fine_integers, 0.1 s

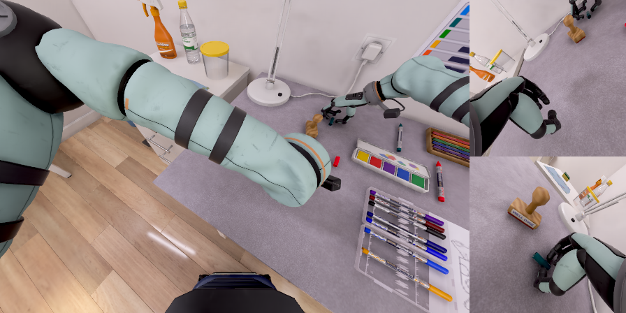R 689 -337 2, 0 0 -100, 53 85 0, 10, tips 15 23 91, 15 56 92, 6 37 63. L 482 -88 38, 0 -4 -100, -100 -3 0, 6, tips 15 -26 91, 15 -53 92, 5 -36 62. Base. Head 0 33. Camera 289 -2 387, 55 0 -84, 0 -100 0
68904,-33662,161,8702,30172,-12,1044,1463,2312,9076,1455,5579,9163,562,3654,6257,48155,-8775,3767,22310,-21720,411,645,1495,-2577,9078,1476,-5326,9215,538,-3639,6214,0,0,0,-14,5757

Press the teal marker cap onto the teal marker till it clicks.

68927,-33652,-433,8707,30157,-16,1020,1470,2319,9076,1444,5537,9156,563,3656,6270,48154,-8760,3758,22308,-21718,395,615,1509,-2589,9073,1451,-5330,9153,536,-3651,6275,8,-3,-1,-8,5759
